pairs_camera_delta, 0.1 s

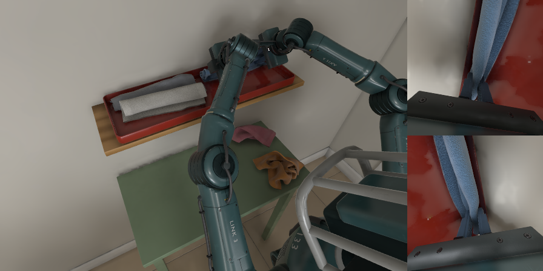R 188 -272 833, -30 0 95, -33 -94 -11, 14. L 30 -209 782, -31 1 95, 32 94 10, 12. Base. Camera 836, -1 -67 -75

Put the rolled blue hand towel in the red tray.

R: position x=-4 y=-6 z=+5 rotation rx=-0.1 ry=+0.1 rz=+0.0 grip=-2 | L: position x=-3 y=-6 z=+6 rotation rx=+0.1 ry=-0.1 rz=+0.1 grip=-2 | base forward=+0 left=+0 turn_left=+0.0
